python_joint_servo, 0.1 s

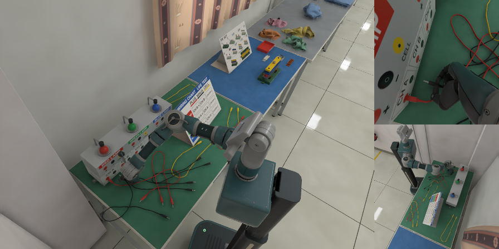R joints 84 12 -119 73 -108 64 20, 627 -10 33, 56 32 -76, -34 -75 -57, 1, tips 18 35 106, 19 56 107, 7 45 62, -10 43 56, -22 42 51. Torso joints 749. Base. Camera 135 476 1249, 19 -62 -76, -94 -35 5
arm.servo_j([1.460, 0.208, -2.081, 1.283, -1.877, 1.120, 0.350])
arm.gripper.move(0.001)
arm.move_thumb(0.018, 0.035, 0.106)
arm.move_index(0.019, 0.056, 0.107)
arm.move_middle(0.007, 0.045, 0.062)
arm.move_ring(-0.010, 0.043, 0.056)
arm.move_little(-0.022, 0.042, 0.051)
torso.move(0.749)
base.move(0.000, 0.000, 0.000)

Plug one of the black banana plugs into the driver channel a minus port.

arm.servo_j([1.446, 0.210, -2.085, 1.245, -1.895, 1.076, 0.292])
arm.gripper.move(0.000)
arm.move_thumb(0.020, 0.045, 0.101)
arm.move_index(0.021, 0.047, 0.102)
arm.move_ring(-0.011, 0.042, 0.056)
arm.move_little(-0.021, 0.041, 0.052)
